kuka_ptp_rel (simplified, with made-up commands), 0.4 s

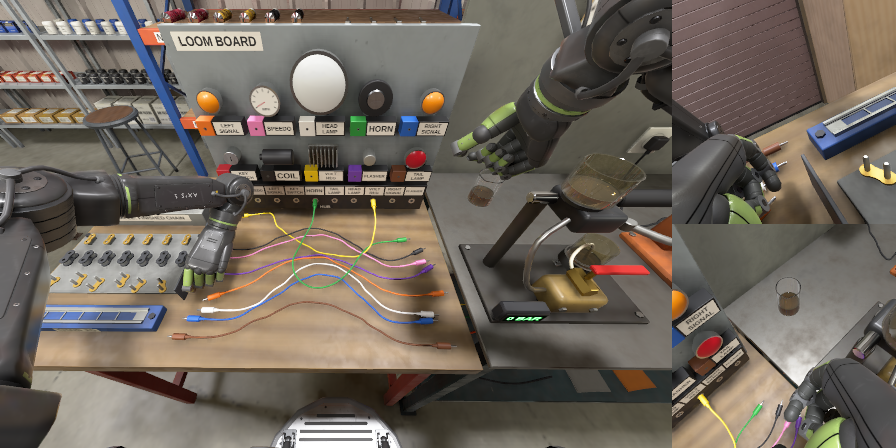R joints 109 56 -72 119 -90 103 -39, 437 -195 317, 27 56 -78, 41 -80 -44, 11, tips 18 28 106, 17 65 107, 6 44 74, -10 40 66, -21 39 60. L joints 93 34 -121 79 -66 110 42, 393 309 30, -14 34 -93, 98 -7 -17, 36, tips 15 -7 120, 17 -72 108, 7 -43 74, -10 -40 67, -21 -39 59. Torso joints 421. Base. Head 0 47. Camera 103 0 530, 68 0 -73, 0 -100 0

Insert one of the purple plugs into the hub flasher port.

R: GRIP(11.4)
L: PTP_REL {A1 0.01, A2 -0.44, A3 0.49, A4 -0.59, A5 -0.65, A6 -2.69, A7 3.44}
L: GRIP(21.3)
L: SET_thumb({thumb_x 0.8, thumb_y -13.8, thumb_z -4.0})
L: SET_index({index_x 1.2, index_y 5.6, index_z -2.8})
L: SET_middle({middle_x 0.0, middle_y 0.0, middle_z -1.9})
L: SET_ring({ring_x 0.1, ring_y 0.2, ring_z -1.9})
L: SET_little({little_x -0.4, little_y 0.0, little_z -1.0})
